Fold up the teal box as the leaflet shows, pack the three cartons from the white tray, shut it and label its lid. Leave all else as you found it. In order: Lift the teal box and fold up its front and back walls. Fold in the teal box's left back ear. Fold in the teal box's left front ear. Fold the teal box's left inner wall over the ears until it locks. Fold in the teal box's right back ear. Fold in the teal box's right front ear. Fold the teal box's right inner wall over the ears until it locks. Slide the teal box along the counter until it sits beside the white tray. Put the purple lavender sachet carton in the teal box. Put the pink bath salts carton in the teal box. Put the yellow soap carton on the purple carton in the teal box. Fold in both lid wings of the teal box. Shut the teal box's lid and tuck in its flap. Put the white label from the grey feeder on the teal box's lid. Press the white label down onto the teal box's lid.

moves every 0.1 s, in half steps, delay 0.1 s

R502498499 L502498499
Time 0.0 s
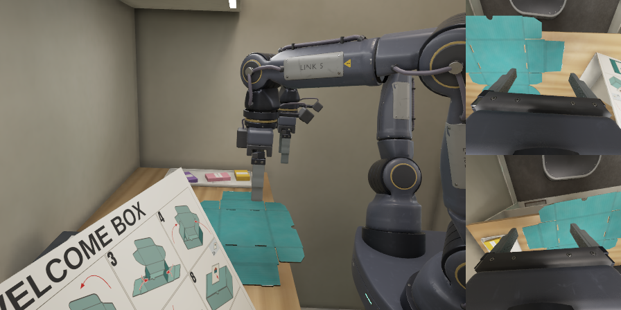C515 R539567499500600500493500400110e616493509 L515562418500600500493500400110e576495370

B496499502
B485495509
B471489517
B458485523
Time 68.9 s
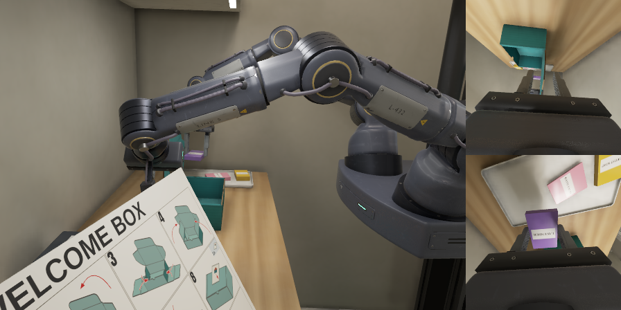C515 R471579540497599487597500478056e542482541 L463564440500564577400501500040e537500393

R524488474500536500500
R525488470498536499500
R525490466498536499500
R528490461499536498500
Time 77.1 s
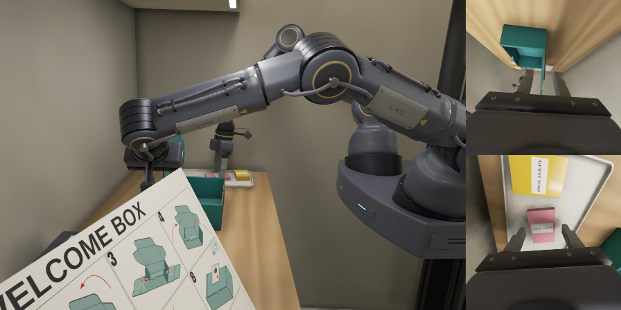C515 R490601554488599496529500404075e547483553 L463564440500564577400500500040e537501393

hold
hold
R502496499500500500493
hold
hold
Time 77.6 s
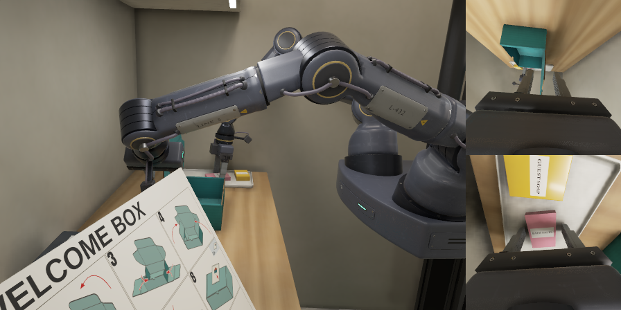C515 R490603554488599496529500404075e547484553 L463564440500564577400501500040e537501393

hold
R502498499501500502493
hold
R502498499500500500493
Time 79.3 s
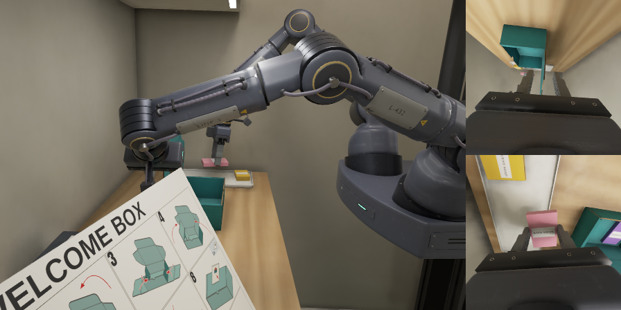C515 R487583533488599497520500402054e551471539 L463564440500564577400501500040e537501393

R491490396498520499500
R489490397498518499500
R487490398500516500500
R487492398500514500500
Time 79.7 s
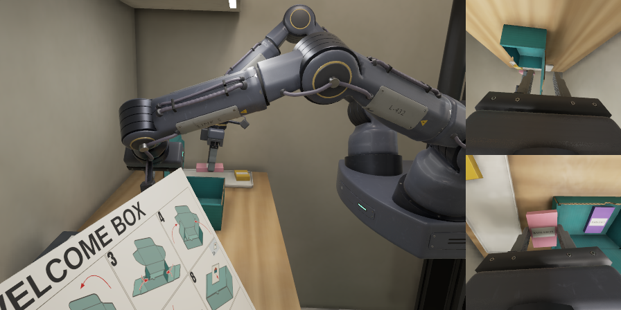C515 R484581510488599498506499400054e547470525 L463564440500564577400501500040e537501393

R488494403501512502500
R489494412501508502500
R493496442501504502500
R497498476
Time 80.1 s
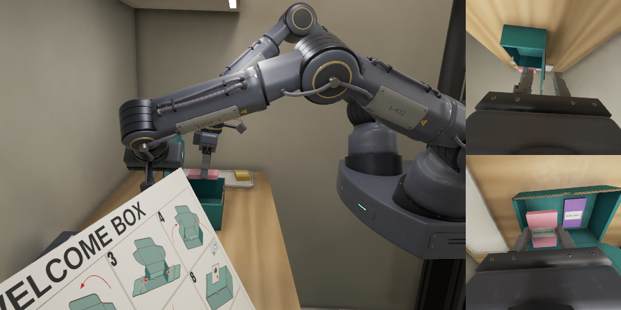C515 R481581492488599500500500400054e545471513 L463564440500564577400501500040e537500393

R501498496
hold
hold
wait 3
R501498504
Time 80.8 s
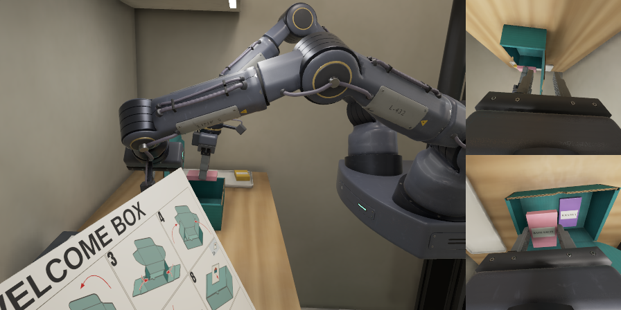C515 R481581491488599500500500400054e545472513 L463564440500564577400500500040e537500393

hold
hold
hold
R500536500
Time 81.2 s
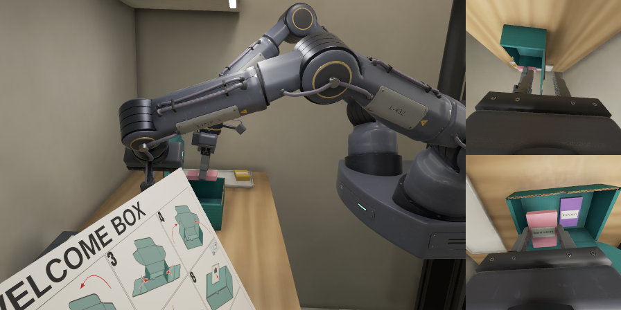C515 R481581492488599500500500400054e545472513 L463564440500564577400501500040e537500393

R498572501
R497584503
R497572503
R501558502
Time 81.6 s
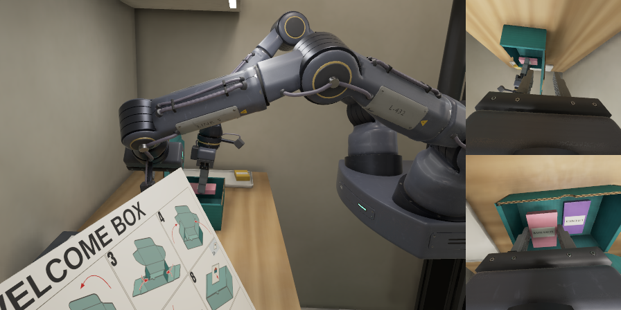C515 R480595492488599500499500400054e537481511 L463565440500564577400501500040e537500393

R502544499500500500510
R502522499500500500508
hold
hold
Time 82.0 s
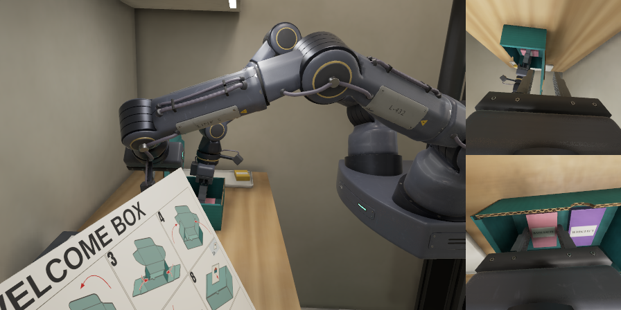C515 R480603492488599500500500400062e535485510 L463564440500564577400500500040e537500393

hold
hold
R502452501
R504406501
R511386503500504500500
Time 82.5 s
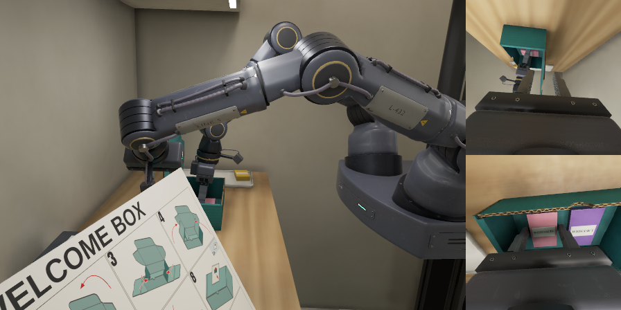C515 R480596492488599500500500400062e539478511 L463565440500564577400501500040e537500393

R519394509500510500500
R530410523500520500500
R541426534499532498509
R545440539497536497500
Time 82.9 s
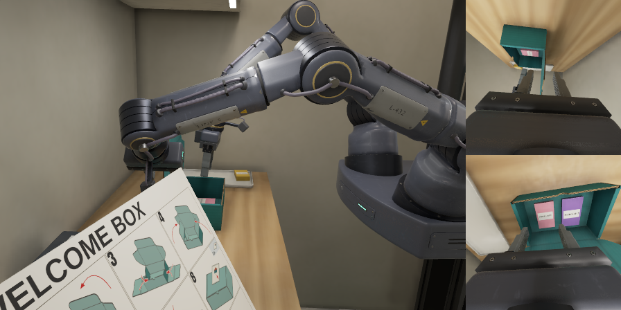C515 R485575496487599501488499401062e551465515 L463564440500564577400501500040e537501393

R546444543498538499500
R546454543499538498500
R546460543499538498500
R544472545500536500500
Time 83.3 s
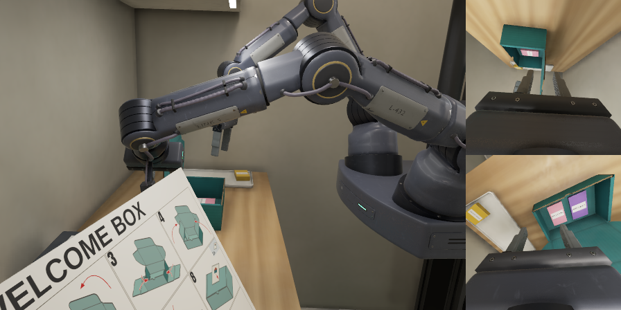C515 R494564505489599503460498408071e563457519 L463564440500564577400501500040e537501393

R544480550502538501500
R543492554503538503500
R541506555503536503500
R543520560506536505500
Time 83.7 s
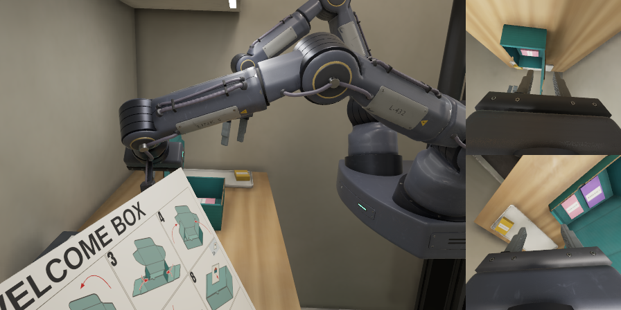C515 R504561516488599507436498423071e572453523 L463564440500564577400501500040e537501393

R542530565508536506500
R539540568508536506500
R534548573507538504500
R524552576505538503500
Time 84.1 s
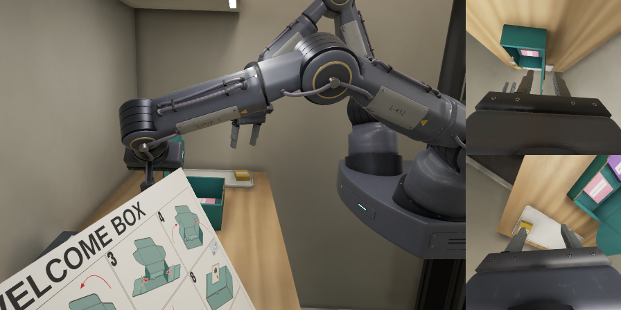C515 R512569530488598515417498444071e571453522 L463564440500564577400500500040e537501393

R517552580500536500500
R507548581496536499500
R499546584493538498500
R491542578493534496500
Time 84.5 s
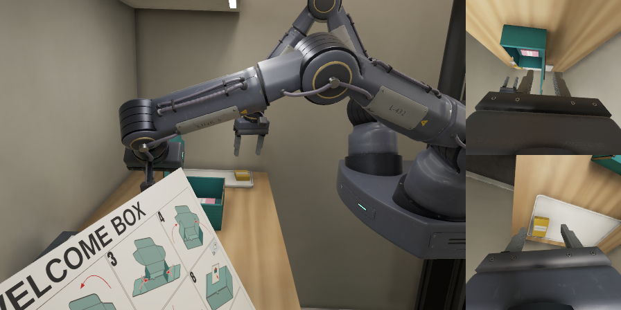C515 R514580548493598517405498470071e561459527 L463564440500564577400500500040e537501393

R487538570490530495500
R491524546493520498500
R497508520
R501498502500502500500
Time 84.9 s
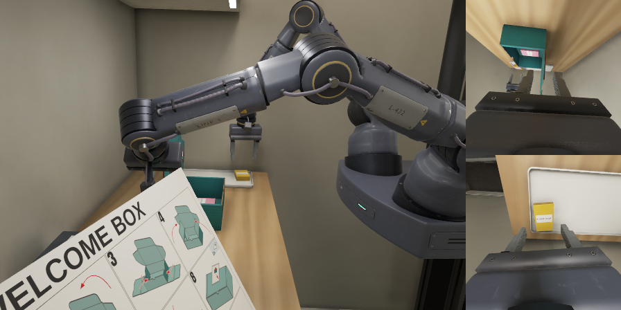C515 R512587561498599512401500488071e555465533 L463564440500564576400501500040e537501393

R502496499500500500500
hold
hold
R501522496
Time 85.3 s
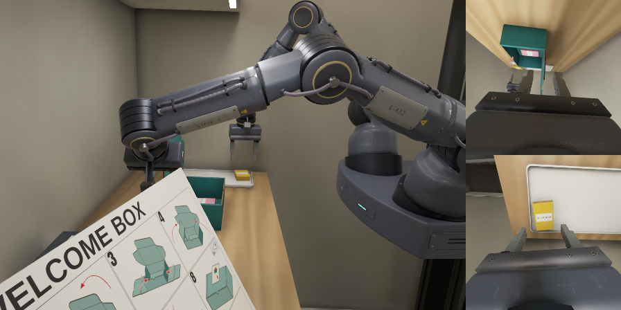C515 R512587561498599512401500488071e555465533 L463564440500564577400500500040e537501393

R500544492
R500548494
R499542498
R501538498
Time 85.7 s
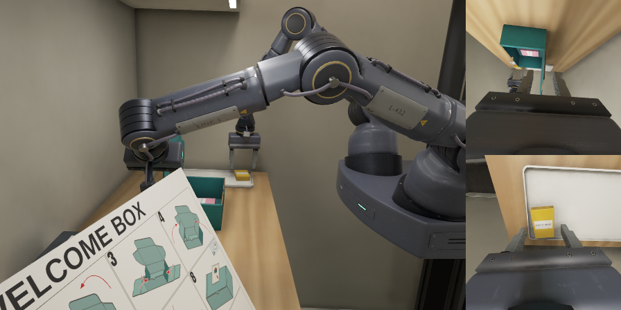C515 R511597560498599512401500488071e549471534 L463564440500564577400501500040e537501393

R502532499
R502518499
R502506499
hold
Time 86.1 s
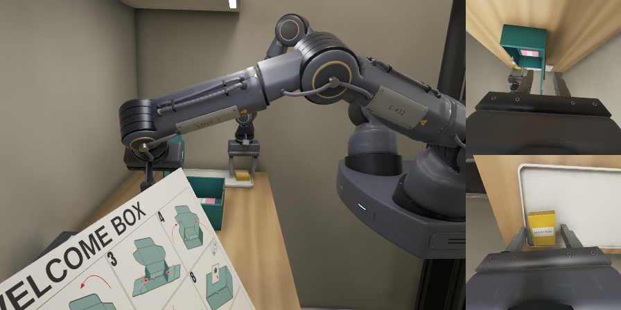C515 R511601560498599512401500488071e546474534 L463564440500564577400501500040e537501393

R504498499498500501493
hold
hold
R499498498500500500493
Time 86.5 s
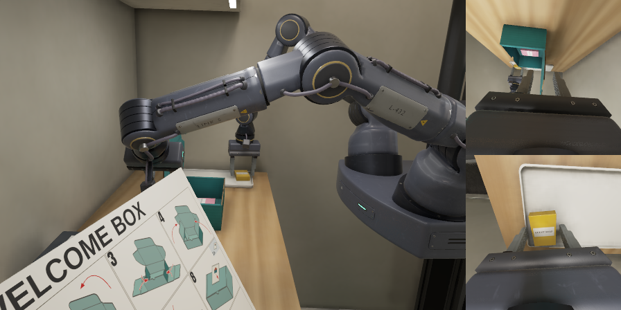C515 R512601560498599512401500488064e546474535 L463564440500564577400500500040e537501393

hold
R502500499500500500493
hold
R502498499500500500493
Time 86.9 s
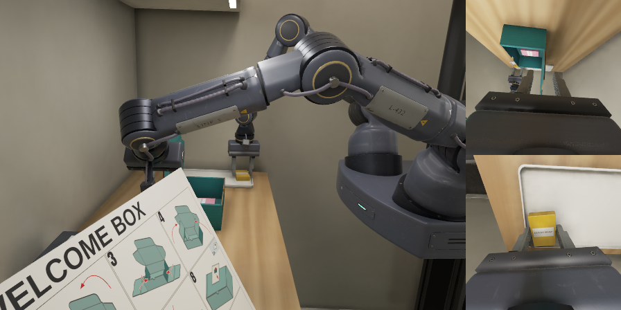C515 R511602560498599511401500488052e546474535 L463564440500564577400501500040e537501393

hold
hold
R502498499
R502498499500500500493
R502498499500500500504
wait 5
R502454499
R501414498
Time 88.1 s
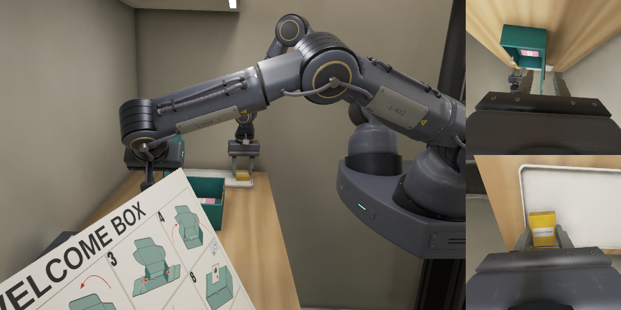C515 R512601560499599511401500488049e548472534 L463564440500564577400501500040e537501393

R498410486500490500500
R492430473502478499500
R486454465502470499500
R484472459500466500500
